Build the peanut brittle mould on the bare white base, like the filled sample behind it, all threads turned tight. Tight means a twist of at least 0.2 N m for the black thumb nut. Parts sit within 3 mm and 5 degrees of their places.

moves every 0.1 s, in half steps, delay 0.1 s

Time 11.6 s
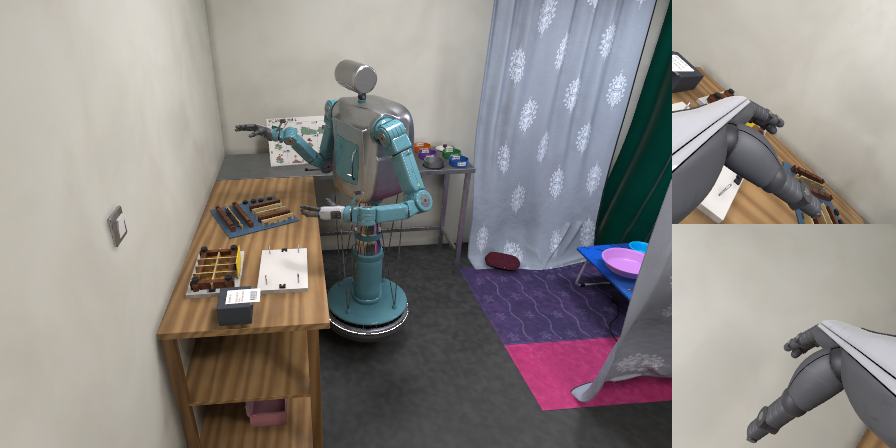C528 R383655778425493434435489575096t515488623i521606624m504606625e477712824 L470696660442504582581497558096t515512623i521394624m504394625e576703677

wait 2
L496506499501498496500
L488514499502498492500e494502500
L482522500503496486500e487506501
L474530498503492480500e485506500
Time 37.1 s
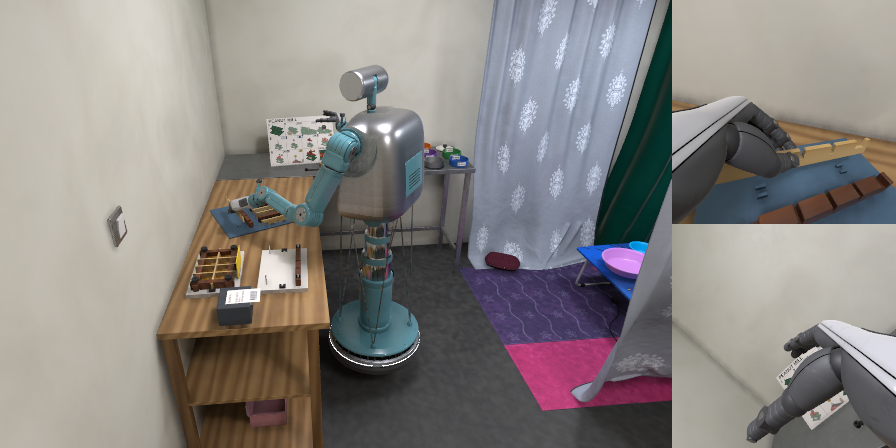C528 R474655843405493531531489594096t515488623i521606624m504606625e561712786 L374732729464562570589500545001t515461624i520445625m503446626e463706657

L557474405502512500500
L558486401502510500500e541466376
L558492399500510500500
L560498400500512500500
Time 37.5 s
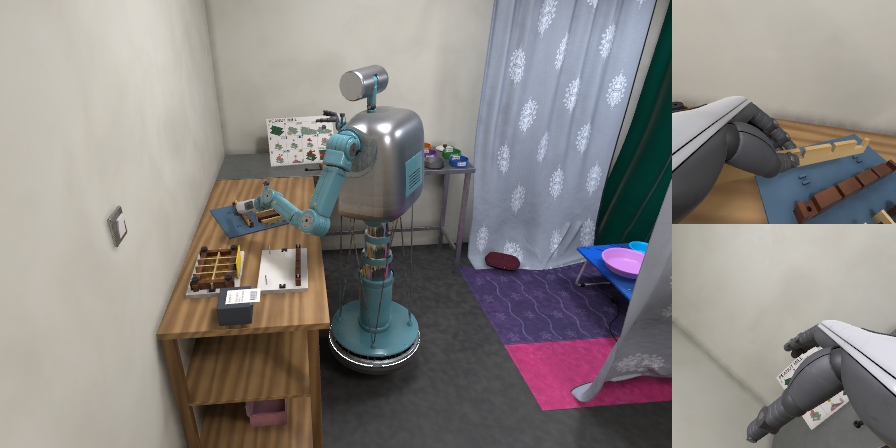C528 R474655843405493531531489594096t515488623i521606624m504606625e561712786 L385727712469561573592500539001t515461624i520445625m503446626e470702632

L560500400500512500500
L560500400500512500500
L560500402500512500500
L560500402500510498500
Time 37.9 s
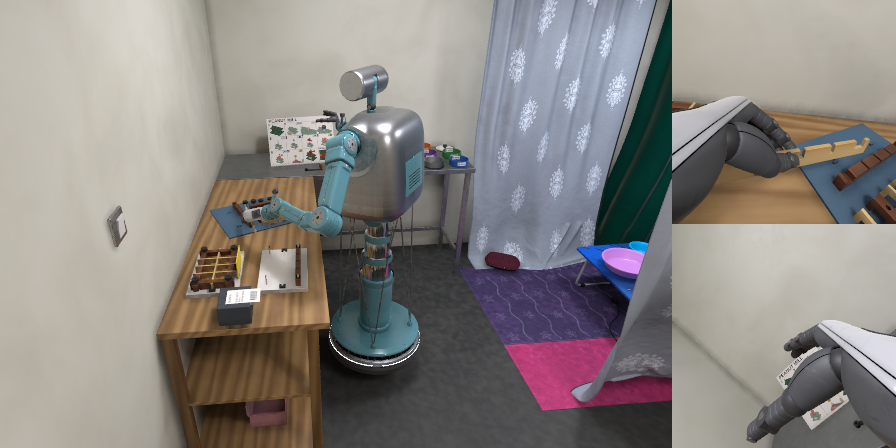C528 R474655843405493531531489594096t515488623i521606624m504606625e561712786 L399727689476562575595500530001t515461624i520445625m503446626e481690610

L560500402500510498500
L560502402500512500500
L557502405500512500500
L543502428
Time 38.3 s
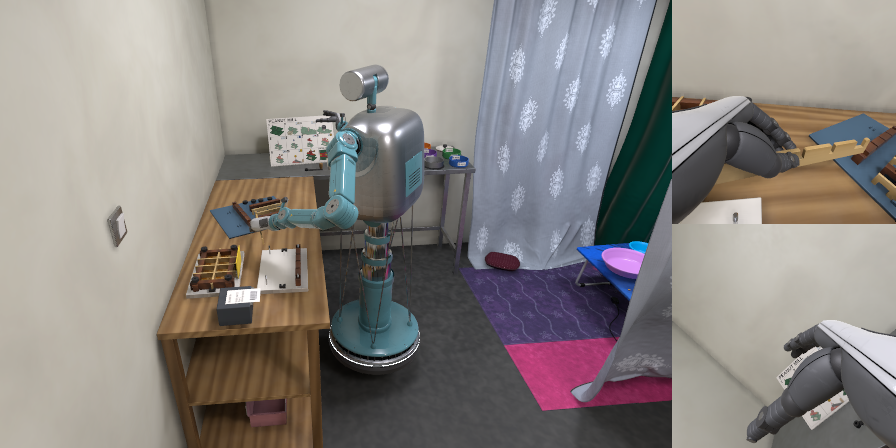C528 R474655843405493531531489594096t515488623i521606624m504606625e561712786 L412726669482561577597500522001t515461624i520445625m503446626e495673596

L528502455500504500500
L518502469
L516502471500504500500
L517502471
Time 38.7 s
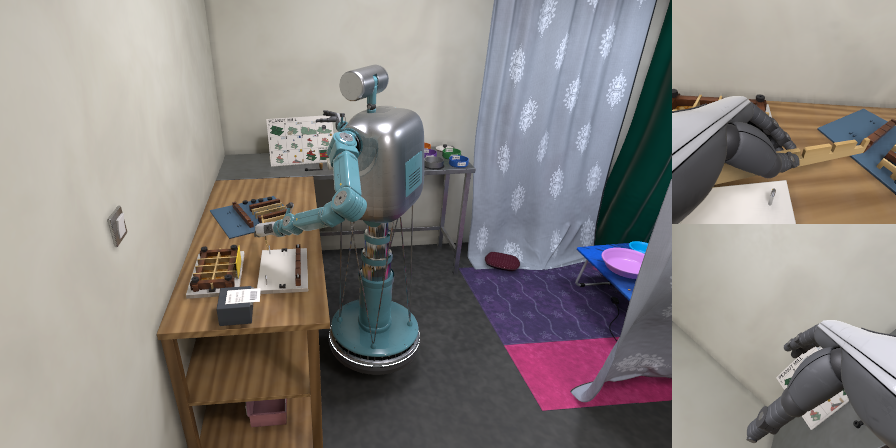C528 R474655843405493531531489594096t515488623i521606624m504606625e561712786 L417726660484561577598500520001t515461624i520445625m503446626e502664592

L515500473
L515500473500502500500e523492500
L517500471500504500500e538504505
L523504465500506500500e549512510
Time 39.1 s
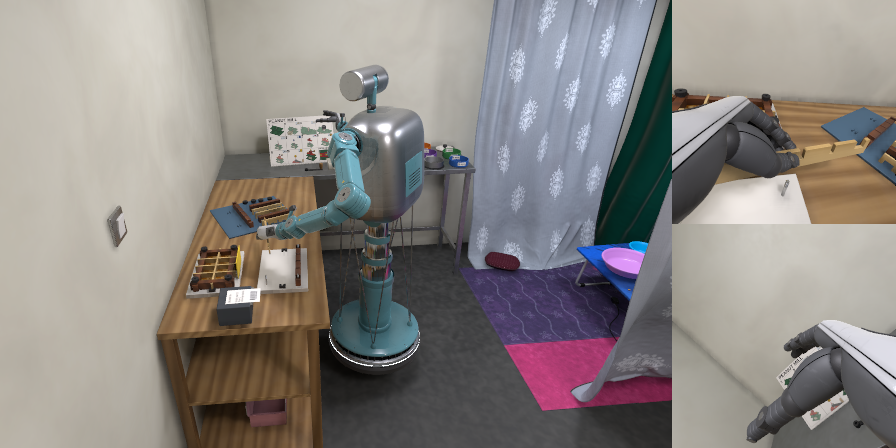C528 R474655843405493531531489594096t515488623i521606624m504606625e561712786 L420726654486561578598501518001t515461624i520445625m503446626e505661591

L529506458499506498500e552512513
L527504459499504498500t500485494
L521502464500504500500
L526506455500504500500
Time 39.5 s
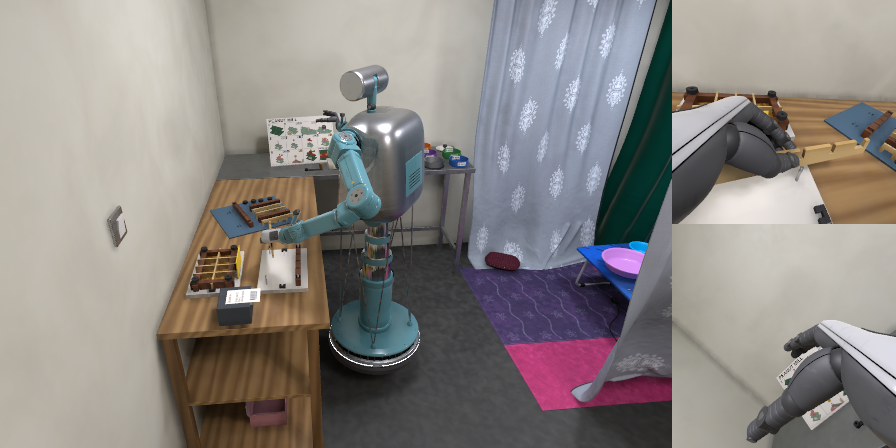C528 R474655843405493531531489594096t515488623i521606624m504606625e561712786 L426727646489562578599500514001t515461624i520445625m503446626e514663594

L539512434500508500500e549514520
L550522418500510500500e545526526
L546534423500508500500
L533542444500506500500
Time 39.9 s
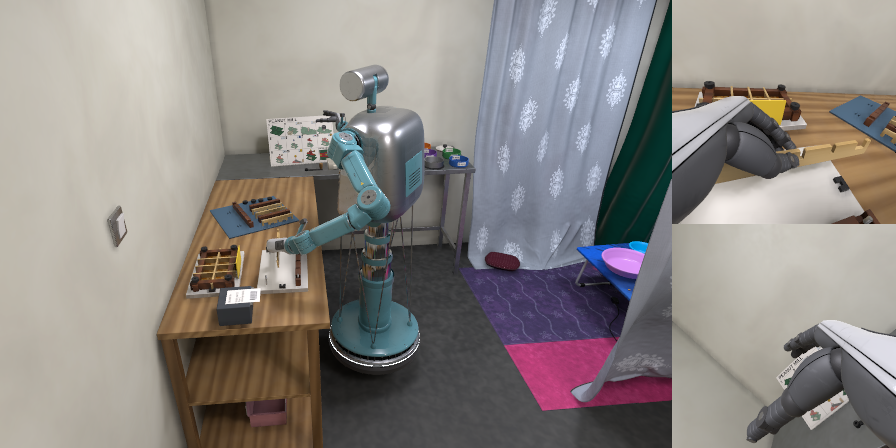C528 R474655843405493531531489594096t515488623i521606624m504606625e561712786 L434730632493562578600500509001t515461624i520445625m503446626e523666598

L518540469
L507532487
L503516497
hold
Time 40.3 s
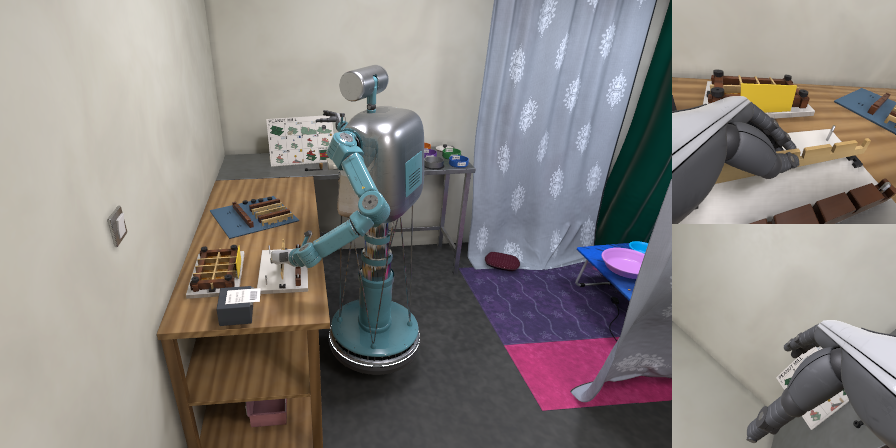C528 R474655843405493531531489594096t515488623i521606624m504606625e561712786 L438737626494561579600500507001t515461624i520445625m503446626e523671600

L500500500
hold
Lt502485494m501507496
Lt502485495
hold
Lm501506497
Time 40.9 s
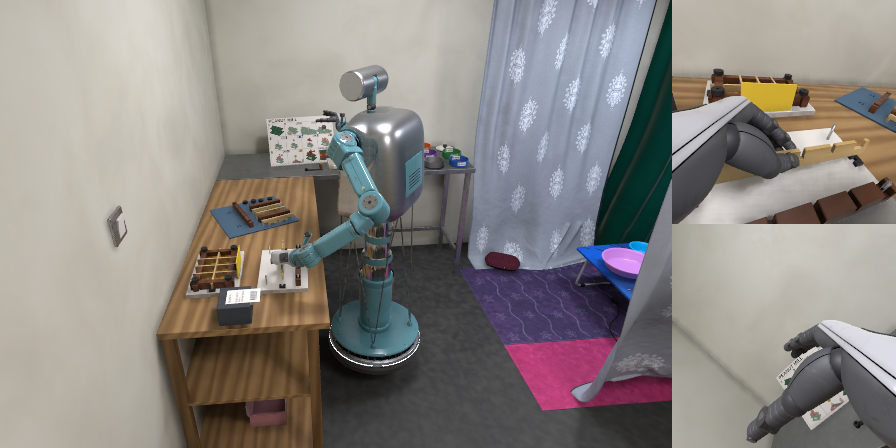C528 R474655843405493531531489594096t515488623i521606624m504606625e561712786 L438738626495562579600500507001t515461624i520445625m504446625e523672601

hold
hold
hold
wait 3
L500504500501502504500
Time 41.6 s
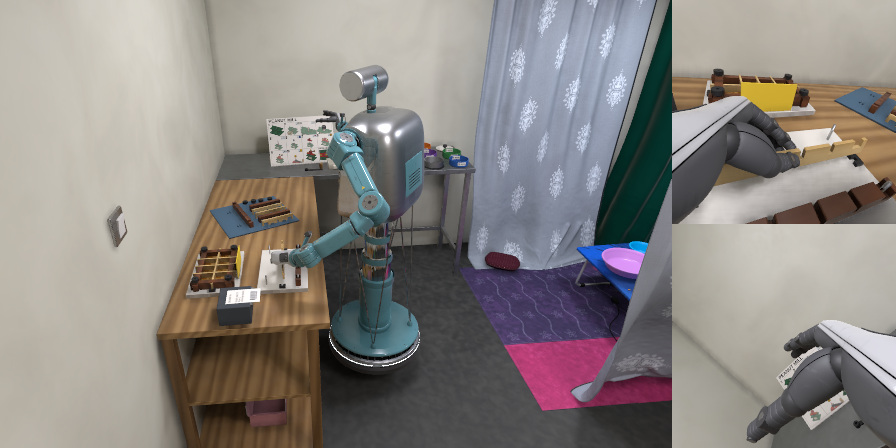C528 R474655843405493531531489594096t515488623i521606624m504606625e561712786 L438738626495562579600500507001t516461624i520445625m504446625e523672601

L500510500502504507500
L500514498503504511500
L500516498503504513500
L502514499501504513500
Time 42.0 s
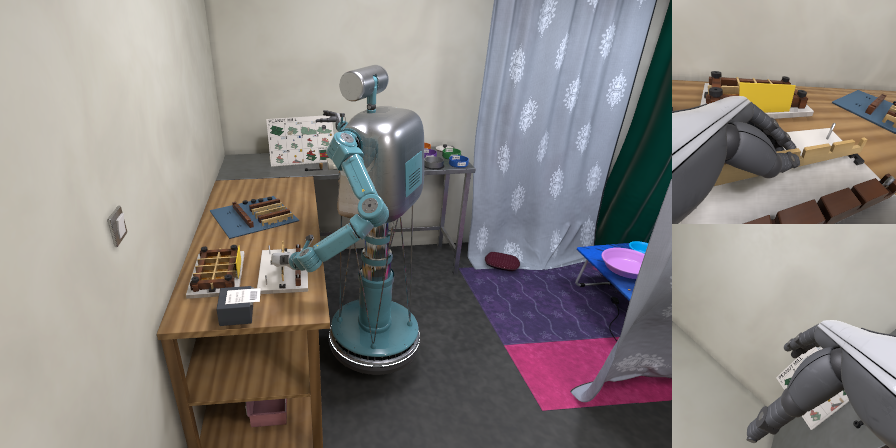C528 R474655843405493531531489594096t515488623i521606624m504606625e561712786 L438739626493560580600504505001t516461624i520445625m504446625e523675602

L502510499502504509500
hold
hold
hold
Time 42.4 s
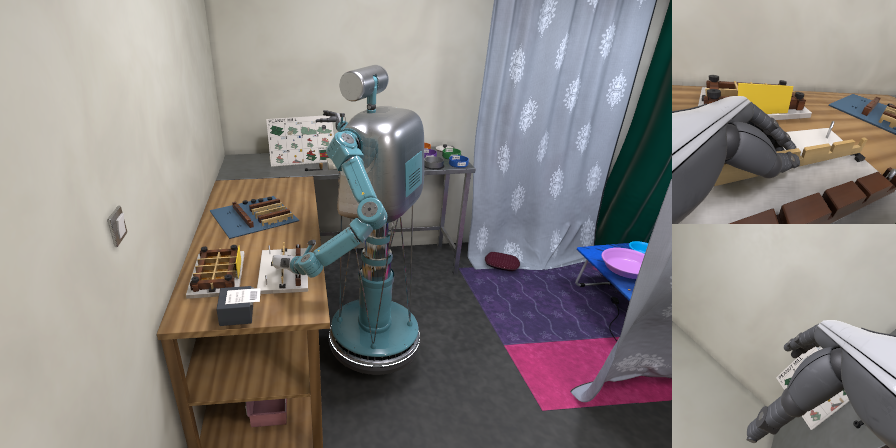C528 R474655843405493531531489594096t515488623i521606624m504606625e561712786 L438741626491559581599511503001t516461624i520445625m504446625e522680605

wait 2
L500502500
L500504500
L500508500
L500510500
L500512500
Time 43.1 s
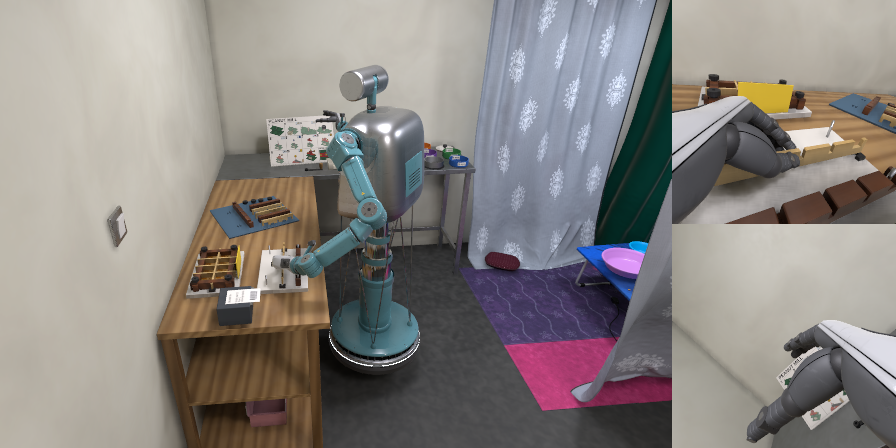C528 R474655843405493531531489594096t515488623i521606624m504606625e561712786 L438742626491559581599511503001t516461624i520445625m504446625e522680605

L500510500
L500510500
L500500500
hold
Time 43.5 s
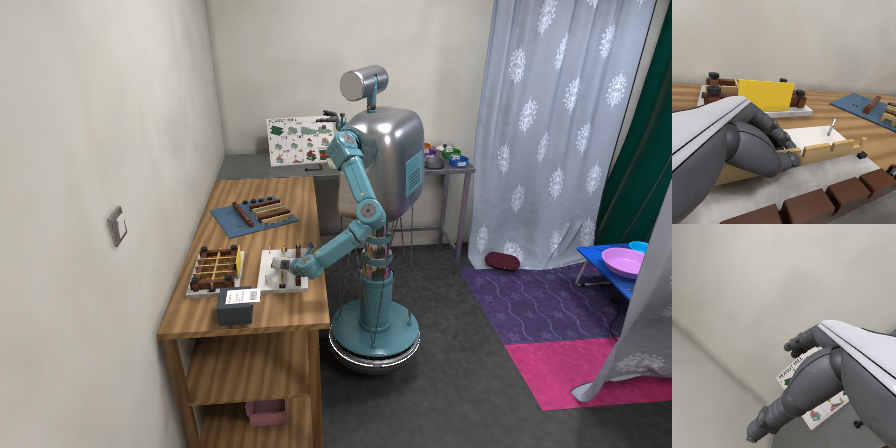C528 R474655843405493531531489594096t515488623i521606624m504606625e561712786 L438743626491558581599511503000t517461624i520444625m504446625e521681606

hold
hold
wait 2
L500498500
L500494500
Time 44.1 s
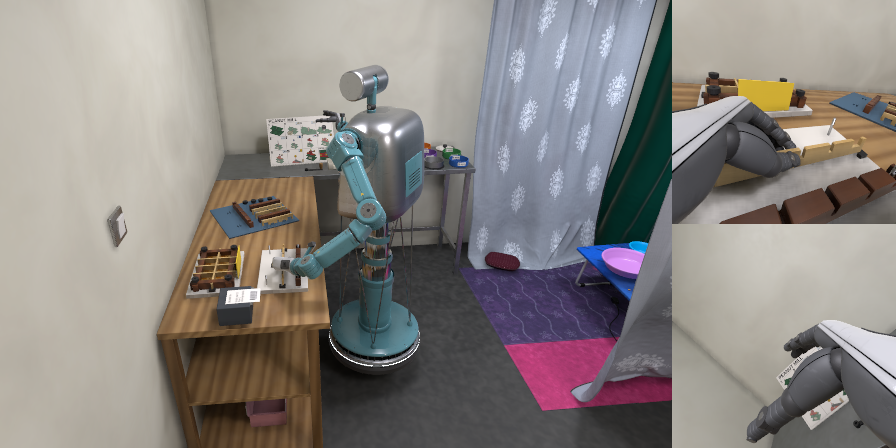C528 R474655843405493531531489594096t515488623i521606624m504606625e561712786 L438743626491559581599511503000t517461624i520444625m504446625e522681605

L500492500
L500490500
hold
L500496500
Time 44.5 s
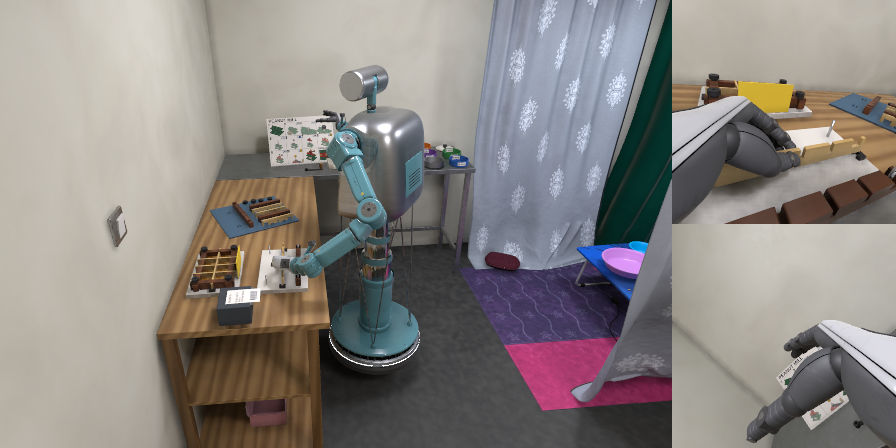C528 R474655843405493531531489594096t515488623i521606624m504606625e561712786 L438742626491559581599511503000t517461624i520444625m504446625e522680605

hold
hold
hold
L500500500499500504500
L500500500499502506500
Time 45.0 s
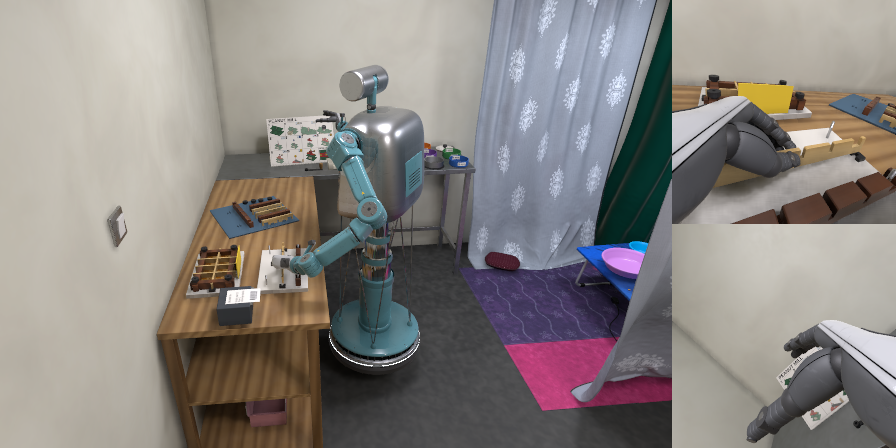C528 R474655843405493531531489594096t515488623i521606624m504606625e561712786 L438742626491559580599511503000t517461624i520444625m504446625e522679605

L502500499498502508500
hold
L500500500501500504500
hold
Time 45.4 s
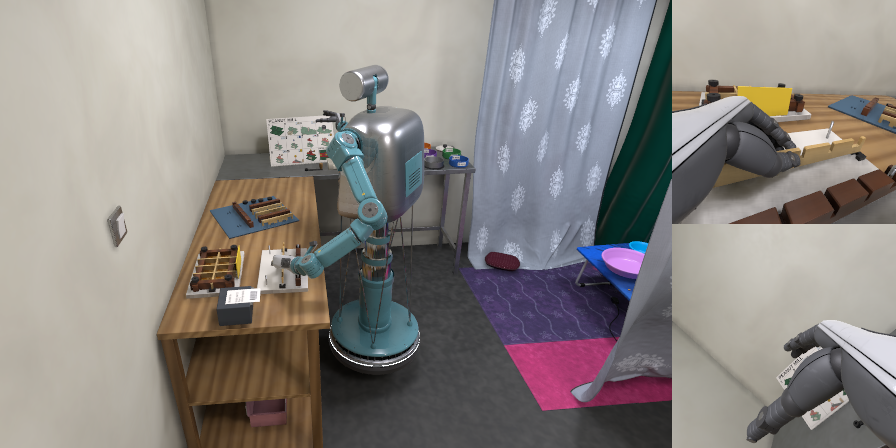C528 R474655843405493531531489594096t515488623i521606624m504606625e561712786 L438742626490559580599515502000t517461624i520444625m504446625e523681606

hold
hold
L500500500500500498500
L500502500
L500504500500502498500
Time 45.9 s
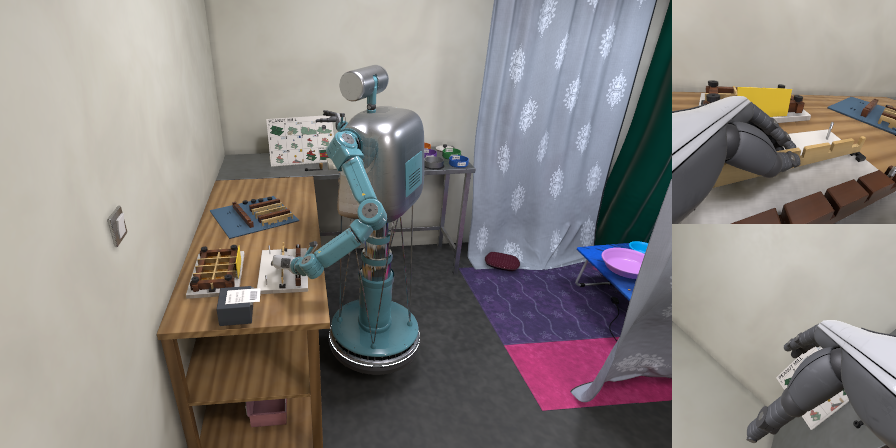C528 R474655843405493531531489594096t515488623i521606624m504606625e561712786 L438742626489559580599515502000t517461624i520444625m504446625e523681606

L500508500
L500510500
L500510500
L500510500
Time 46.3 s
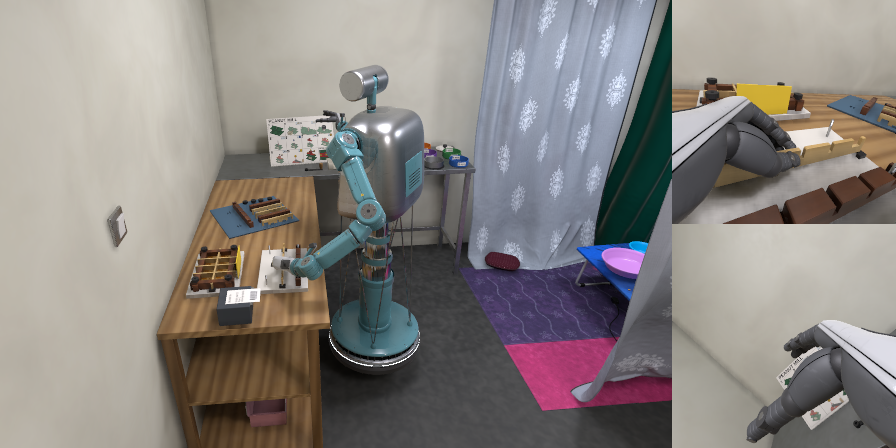C528 R474655843405493531531489594096t515488623i521606624m504606625e561712786 L438743626490558581599515501000t517461624i520444625m504446625e521682606

L500510500
L500508500
L500504500
hold
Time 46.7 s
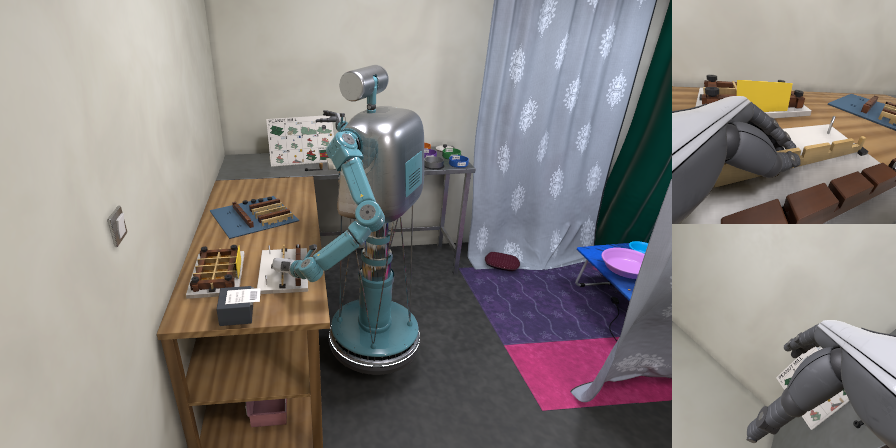C528 R474655843405493531531489594096t515488623i521606624m504606625e561712786 L438745626490558581599515501000t517461624i520444625m504446625e521683607

hold
L500500500t500493498i500505498m500503499
Lt499500500i500501500m500501500
Lt500501500i500499500m500499500
Lt500501500i500498500m500498500
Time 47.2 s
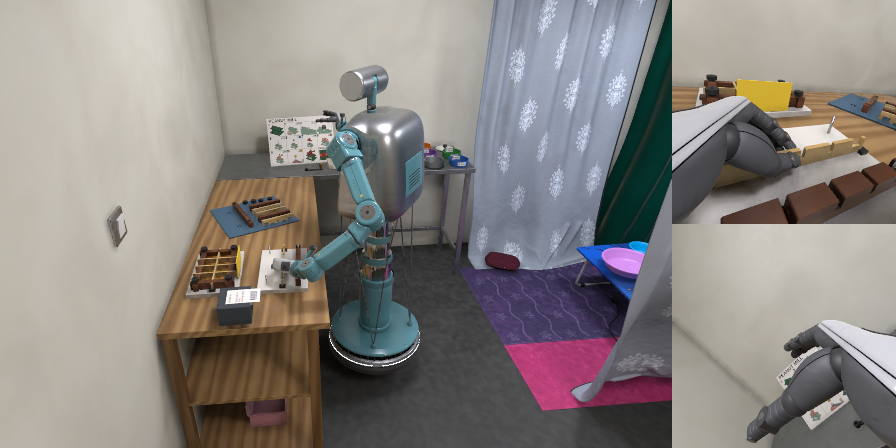C528 R474655843405493531531489594096t515488623i521606624m504606625e561712786 L438745626490558581599515501002t516462625i520444625m504446626e521683607

Lt500501500i500498500m500497500
L500498500t500502500i500497500m500497500
L500488500t500505500i500496500m500495500
L500476500t499504500
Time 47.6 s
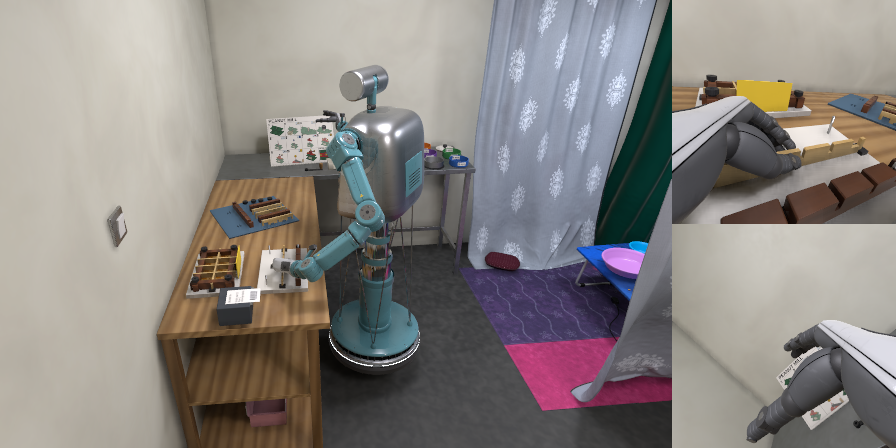C528 R474655843405493531531489594096t515488623i521606624m504606625e561712786 L438745626490558581599515501007t516464625i520441625m504443626e521683607

L500466500i501499500
L500460500
L500464500
L500474500
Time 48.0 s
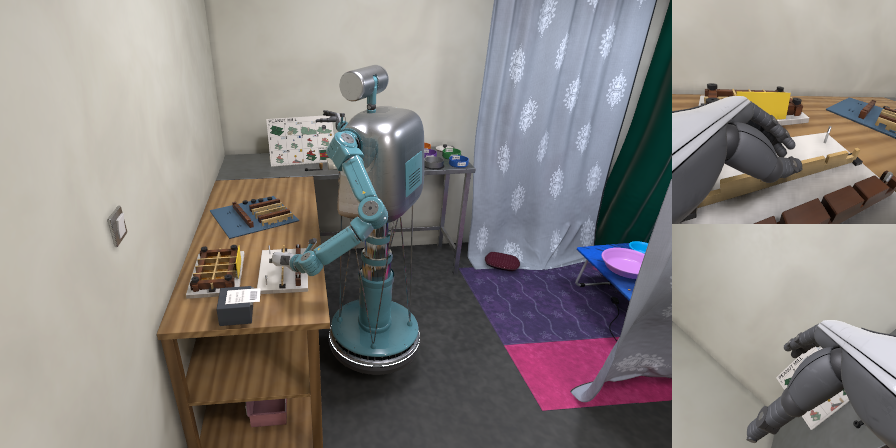C528 R474655843405493531531489594096t515488623i521606624m504606625e561712786 L438738626490559580599515501013t516467625i521439625m504439626e523679605

L500486500
hold
hold
hold
L492494515500498500500t500504500i500496500m500496500
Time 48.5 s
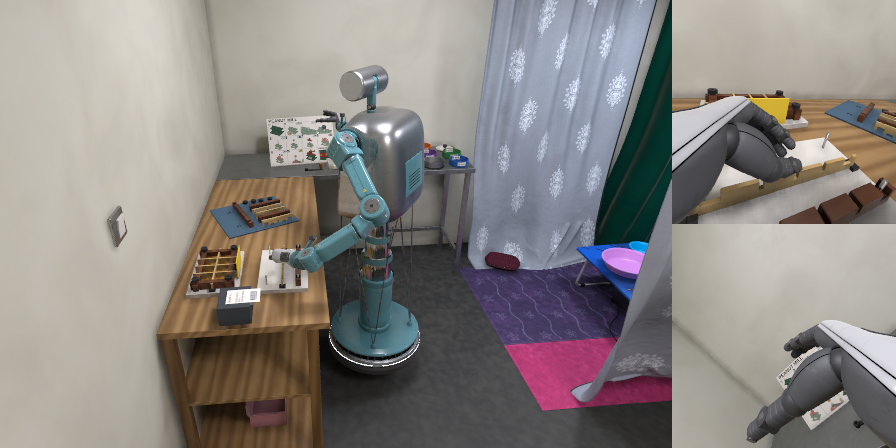C528 R474655843405493531531489594096t515488623i521606624m504606625e561712786 L438735626490559581599515501013t516467625i521439625m504439626e524676604

L484488531500496500500t500508500i500492500m500492500
L475488551499494498500i500493500e506498501
L466490570499490498500
L458492586499488498500
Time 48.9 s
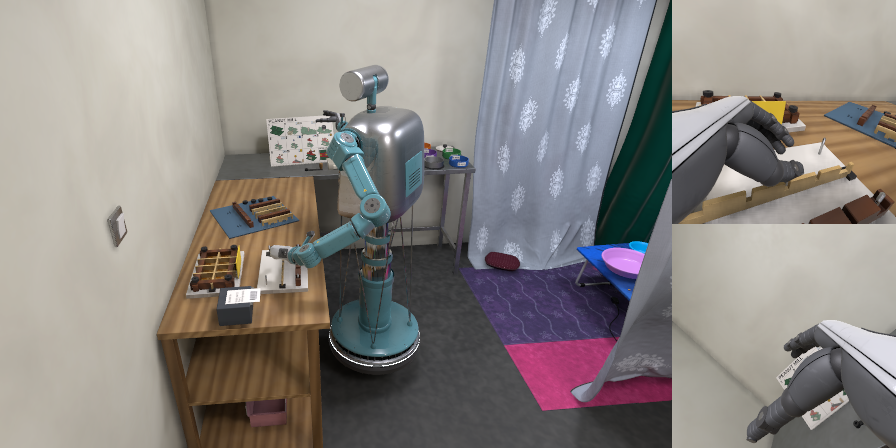C528 R474655843405493531531489594096t515488623i521606624m504606625e561712786 L435733632489559580599514503025t515473625i521433625m504433626e525676604

L453494596501488496500
L452496599501488496500
L452498601501488496500
L450500601499488498500
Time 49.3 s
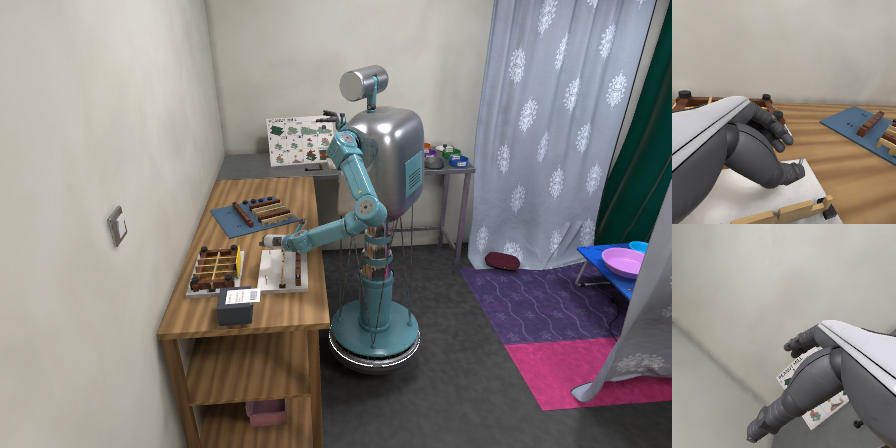C528 R474655843405493531531489594096t515488623i521606624m504606625e561712786 L426732651484559579599512512029t515475625i521432625m504431626e519676601

L450500601499488498500
L450500599499486496500
L453500597499486496500
L451500597499488496500
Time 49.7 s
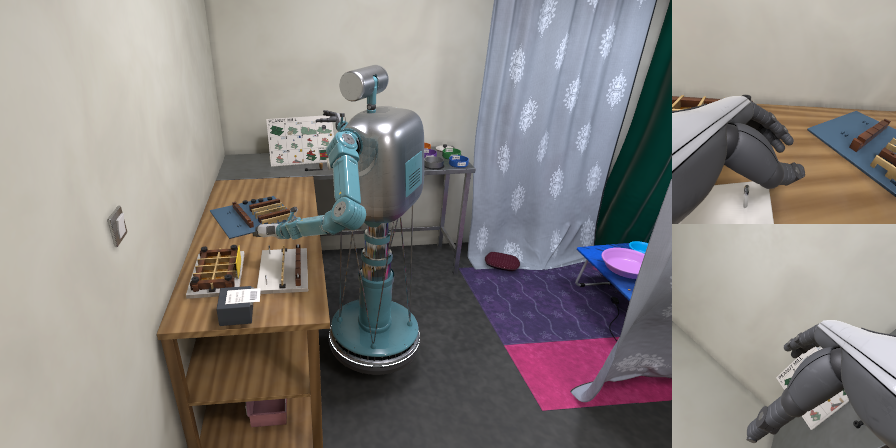C528 R474655843405493531531489594096t515488623i521606624m504606625e561712786 L417732669479560578598510519029t515475625i521432625m504431626e498675597

L451500597499488496500
L451500597499488496500
L453500597501488496500
L452500599501488496500
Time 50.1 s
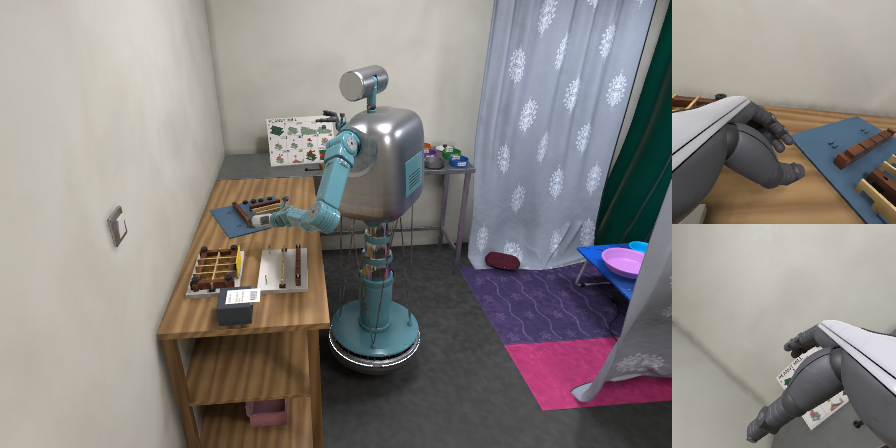C528 R474655843405493531531489594096t515488623i521606624m504606625e561712786 L405732692473561575596506529029t515475625i521432625m504431626e478683605

L452498601501488496500
L451498603501488496500e456558602
L452498601501488496500e458550609
L450498601500488498500e461542614
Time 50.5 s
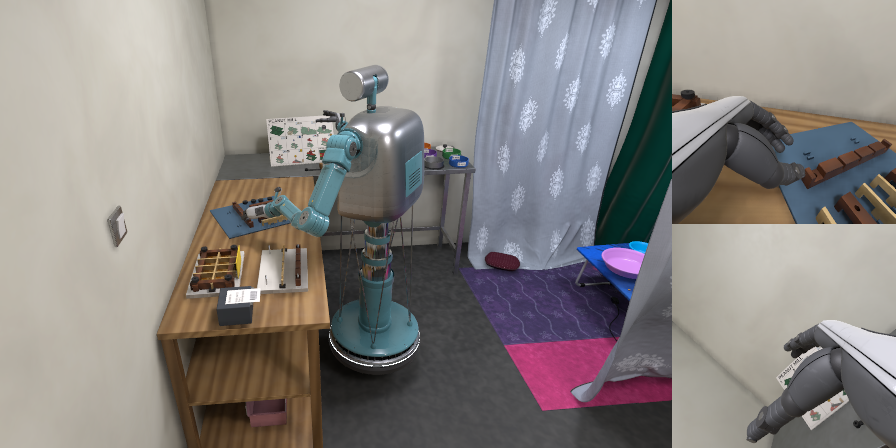C528 R474655843405493531531489594096t515488623i521606624m504606625e561712786 L395733713469561573593503537029t515475625i521432625m504431626e468697624

L453500597500488498500e467532615
L457500588500488498500
L465502574501490496500
L474506553500494498500
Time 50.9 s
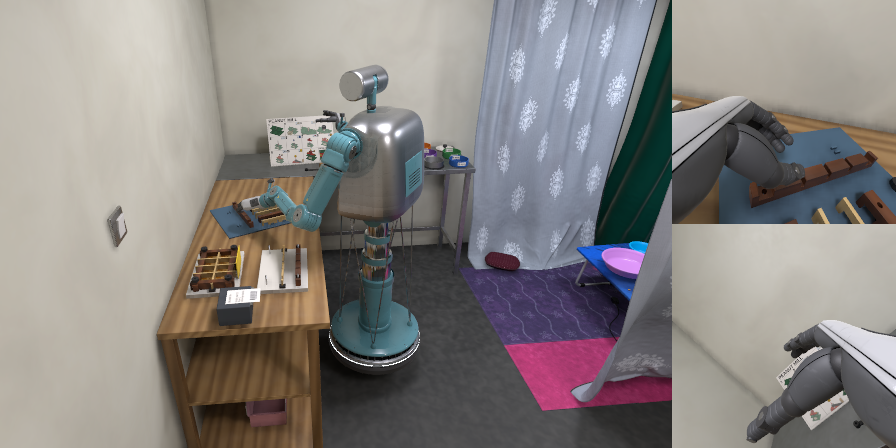C528 R474655843405493531531489594096t515488623i521606624m504606625e561712786 L385733733464561570589501545029t515475625i521432625m504431626e461704647

L483506535500496498500
L492504516
hold
hold
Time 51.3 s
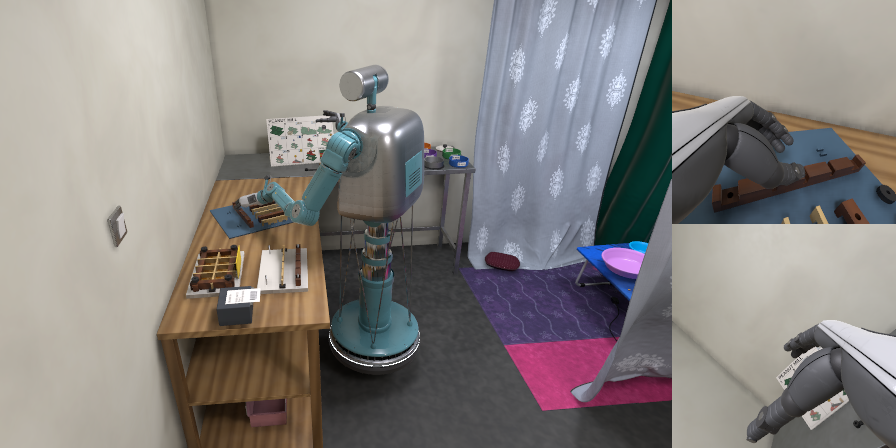C528 R474655843405493531531489594096t515488623i521606624m504606625e561712786 L381734741462562569588500548029t515475625i521432625m504431626e459704658

hold
L496510507
L492520516
L488534522
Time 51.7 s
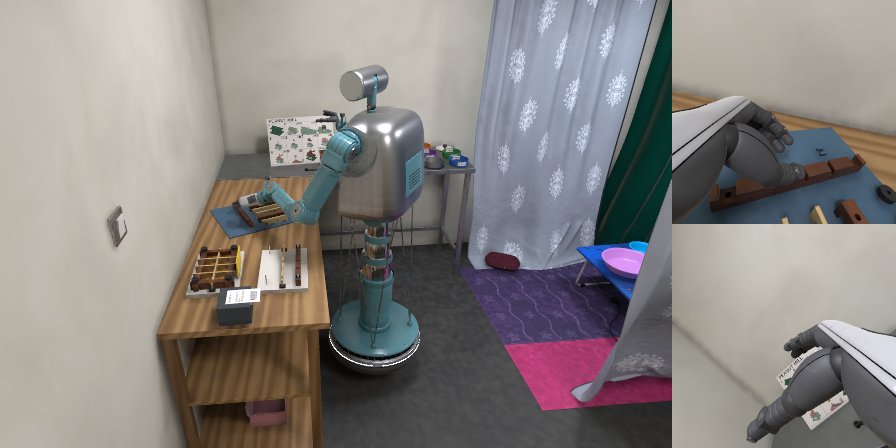C528 R474655843405493531531489594096t515488623i521606624m504606625e561712786 L380735742462562569588500548029t515475625i521432625m504431626e459704659

L489546520
L493552513e502502525
L499548506e502502517
L500536500
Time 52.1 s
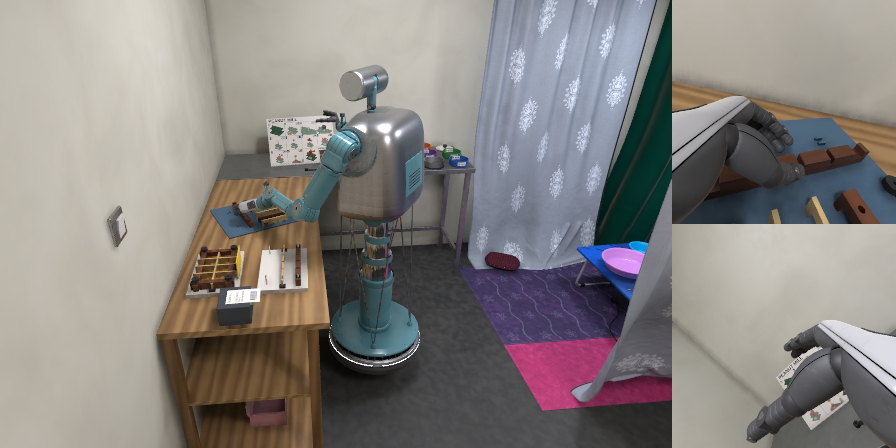C528 R474655843405493531531489594096t515488623i521606624m504606625e561712786 L378744745462562569588500548029t515475625i521432625m504431626e460705665

L500524500
L500514500
hold
hold
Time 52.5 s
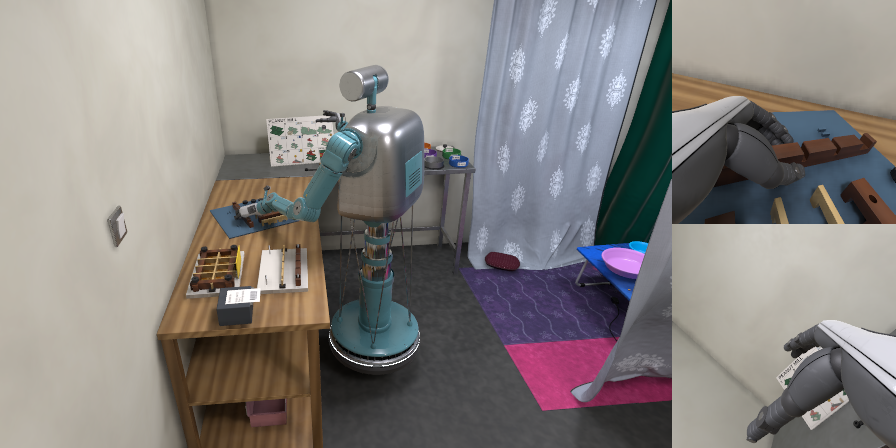C528 R474655843405493531531489594096t515488623i521606624m504606625e561712786 L379749745462562569588500548029t515475625i521432625m504431626e460705667

hold
L500498498t500492500i500505500m500506500
hold
L500498500i500505500m500506500
Lt500493499i500505500m500506499
Lt500499499i500503500m500501499
